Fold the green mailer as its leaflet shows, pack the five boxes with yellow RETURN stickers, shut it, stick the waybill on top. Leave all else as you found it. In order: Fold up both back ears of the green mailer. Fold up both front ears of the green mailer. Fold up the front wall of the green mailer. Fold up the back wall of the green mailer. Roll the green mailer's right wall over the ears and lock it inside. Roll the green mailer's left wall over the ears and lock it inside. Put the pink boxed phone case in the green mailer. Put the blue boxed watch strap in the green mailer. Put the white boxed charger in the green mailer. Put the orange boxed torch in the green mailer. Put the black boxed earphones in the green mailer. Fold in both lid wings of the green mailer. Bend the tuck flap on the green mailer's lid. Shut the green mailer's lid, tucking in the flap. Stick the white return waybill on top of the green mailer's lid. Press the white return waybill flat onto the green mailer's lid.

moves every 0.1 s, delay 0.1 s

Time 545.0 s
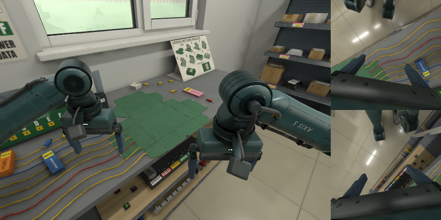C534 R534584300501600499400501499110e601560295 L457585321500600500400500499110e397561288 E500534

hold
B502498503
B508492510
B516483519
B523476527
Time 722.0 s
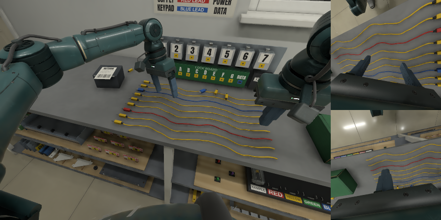C543 R564571311504599516403500525000e616500253 L502586366523597492435521573079e433537323 E515543

L462508526528505506462e463495488
L462506525529506506500e462494485
L462505523529506506500
L461504521529506506500
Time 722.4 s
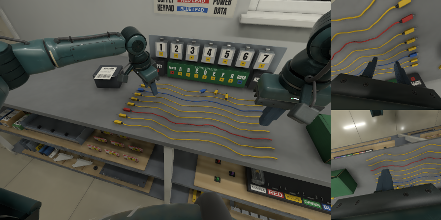C543 R564571311504599516403500525000e616500253 L486589377515594531441483579043e418535318 E515543

L459503519529506507500
L457504517528506507500
L454504516528506508500
L451504515528506509500
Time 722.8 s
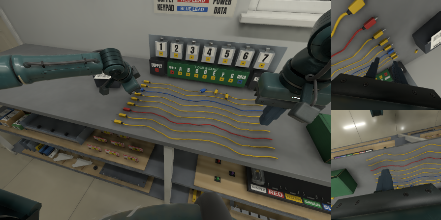C543 R564571311504599516403500525000e616500253 L468591384510575565451447569037e403538309 E515543

L450504514527506512500
L450502513526505514500
L453500513525505516500e482508478
L458498514523506518500
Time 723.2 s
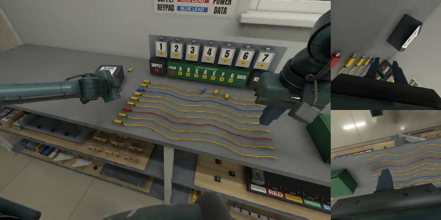C543 R564571311504599516403500525000e616500253 L447592390505547588469417546037e390544297 E515543

L471495513520507518500
L480495511516507517500
L486497509511504512500
L487501508506501508500
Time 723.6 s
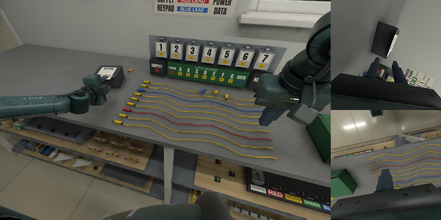C543 R564572311504599516403500525000e616500253 L436591395506524597495403524037e386547291 E515543

L489505507503499504500
L490505506501498502500
L494504504
hold
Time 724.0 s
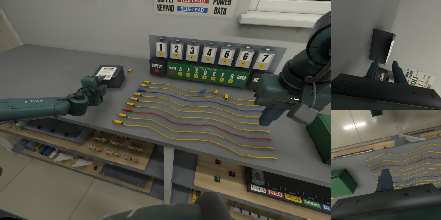C543 R564572311504599516403500525000e616500253 L431593397503520598500402520037e387548292 E515543

hold
hold
L497499503499500501486
L495499507
L493499511
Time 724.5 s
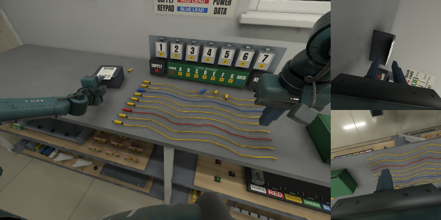C543 R564571311504599516403500525000e616500253 L431593398503521598501402521030e387548292 E515543

L494500513
L495500514
L497500514
L499500511
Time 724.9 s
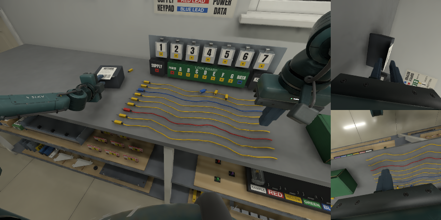C543 R564571311504599516403500525000e616500253 L428593403503521598501402521023e388548294 E515543

L500500508
L500500504
hold
hold
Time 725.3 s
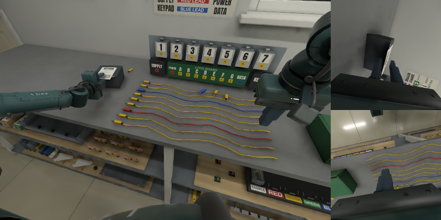C543 R564571311504599516403500525000e616500253 L428593407503521598501402521023e390549296 E515543

L500500500500500500478
hold
hold
hold
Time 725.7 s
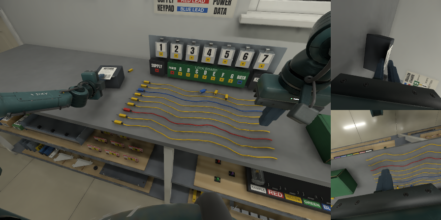C543 R564571311504599516403500525000e616500253 L428593407503521598501402521007e390549296 E515543

hold
hold
hold
hold
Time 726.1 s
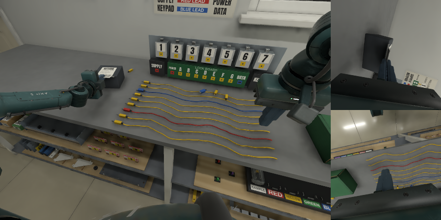C543 R564572311504599516403500525000e616500254 L427592407503520598501402520000e390549296 E515543

L500498499
L500492499
L500483499
L500476500e496488497
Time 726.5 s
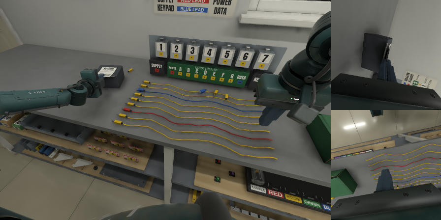C543 R564572311504599516403500525000e616500253 L427590406503521598501402521000e389548295 E515543

L501472500e496486497
L501469500
L501470500
L500474500
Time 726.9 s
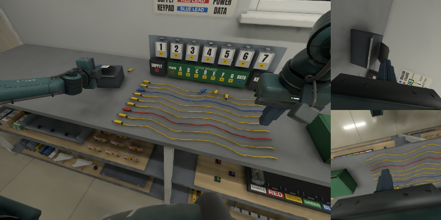C543 R564571311504599516403500525000e616500253 L428577406503521598501402521000e387543294 E515543

L500481501
L499487501
L500493501
L500497500
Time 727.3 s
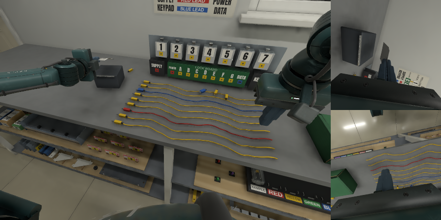C543 R564571311504599516403500525000e616500253 L428570407503522598501402522000e386540292 E515543

hold
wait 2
B499497501
B498491503
B497484505
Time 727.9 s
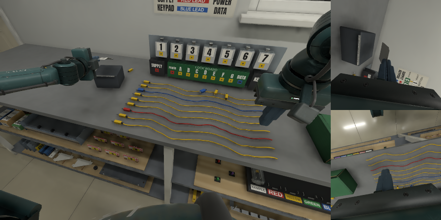C543 R564571311504599516403500525000e617500253 L428570407503522598501402522000e386540292 E515543

B496478506
B495474508
B494470509
B493466510
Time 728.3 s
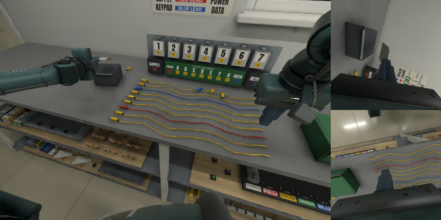C543 R564571311504599516403500525000e616500253 L428570407503522598501402522000e386540292 E515543

B493464511
B493463512
B493465511
B493466510
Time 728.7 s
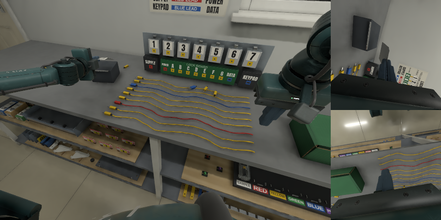C543 R564571311504599516403500525000e616500253 L428570407503521598501402521000e386540292 E515543

B494469510
B495473509
B495478507
B496483505
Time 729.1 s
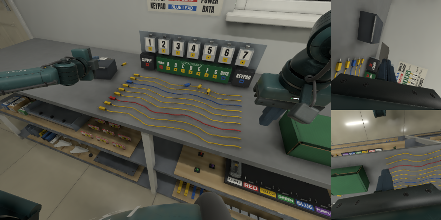C543 R564571311504599516403500525000e616500253 L428570407503521598501402521000e386540292 E515543

B498489503
hold
B499496501
B497492503
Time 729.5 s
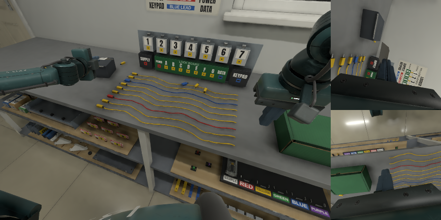C543 R564571311504599516403500525000e616500253 L428570407503522598501402521000e386540292 E515543

B495485505
B494479507
B492473508
B491469509
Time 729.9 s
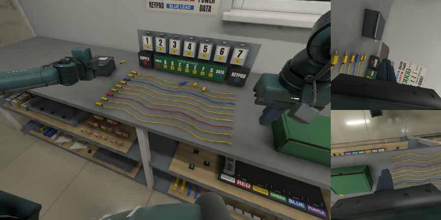C543 R564571311505599516403500525000e617500253 L428570407503522598501402522000e386540292 E515543

B490465510
B490464511
B489463512
B489464512
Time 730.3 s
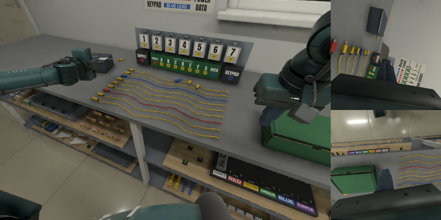C543 R564571311504599516403500525000e616500253 L428570407503522598501402521000e386540292 E515543

B490465511
B491468510
B492473509
B493478507
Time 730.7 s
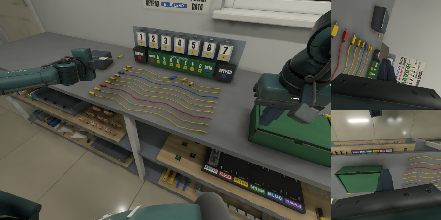C543 R564571311504599516403500525000e616500253 L428570407503521598501402521000e386540292 E515543

B495483505
B497489503
B499495502
B499496501
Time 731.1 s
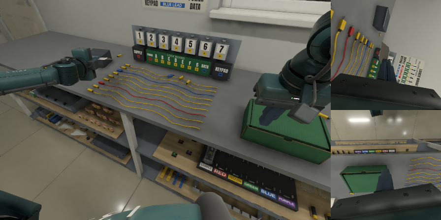C543 R564571311504599516403500525000e616500253 L428570407503521598501402521000e386540292 E515543

B497492502
B494485504
B491478506
B489473508
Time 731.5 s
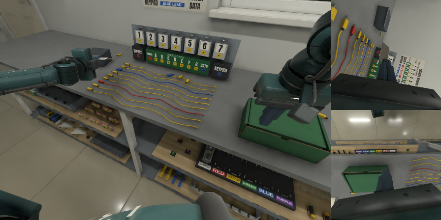C543 R564571311504599516403500525000e617500253 L428570407503522598501402522000e386540292 E515543

B488469509
L500500500 B487466510
B487464510
B486464510
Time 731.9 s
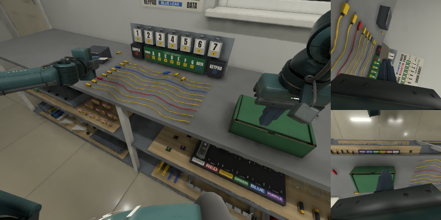C543 R564571311505599516403500525000e617500253 L428570407503522598501402522000e386540292 E515543

B486465510
B487467510
B489469509
B490474508
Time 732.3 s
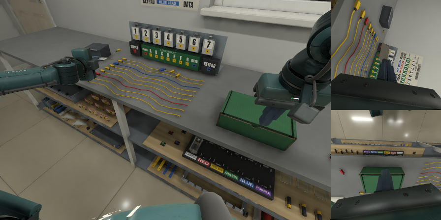C543 R564571311504599516403500525000e616500253 L428570407503521598501402521000e386540292 E515543

B492479506
B494485504
B497492502
hold
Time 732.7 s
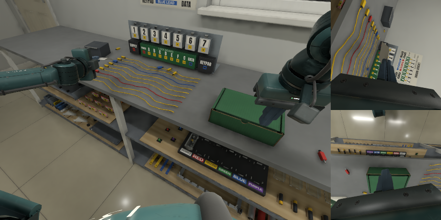C543 R564571311504599516403500525000e616500253 L428570407503521598501402521000e386540292 E515543

hold
hold
hold
hold
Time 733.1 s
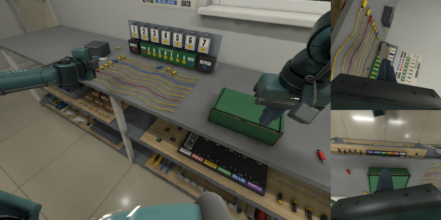C543 R564571311504599516403500525000e616500253 L428570407503522598501402522000e386540292 E515543

hold
R507500505500501502500 L508500497500501500500
R515500511499503505500 L517500493500502500500
R524502516499504507500 L527500489500504500500
R530503520499504508500 L533500486500504500500
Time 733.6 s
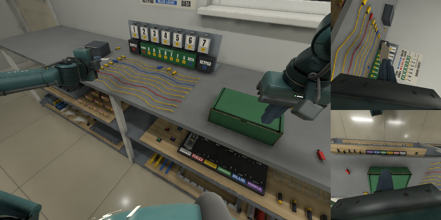C543 R567571313502599516404497527000e618502252 L431570405504522598501402522000e387540292 E515543

R535503524500505508500 L539501484500505500500
R538503527500505509500 L543501482500505500500
R539503528500505509500e507514500 L544502482500505500500e510499512
R540503528500505509500 L545501482500504500500e512497515
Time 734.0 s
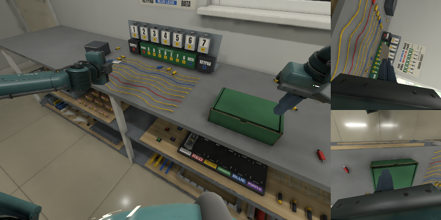C543 R580572323490598515407486533000e624510250 L447570399511522597503402521000e388541295 E515543

R540502528500505509500 L545501482500504500500
R539503527500505509500 L544502483500504500500
R536503526500505508500 L544501483500504500500
R532504523501505507500 L544501483500504500500
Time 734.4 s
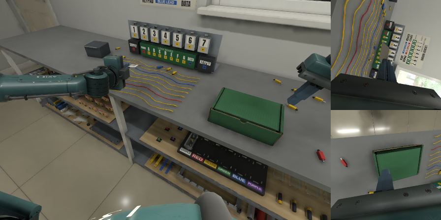C543 R596573335478596515412473540000e625516253 L465571392517521596504402521000e394541301 E515543

R527503519501504506500 L544501483500504500500
R522502515501504505500 L545502483500504500500e525499520
R515502511501503504500 L545501483500504500500
R511502508 L544501484500504500500
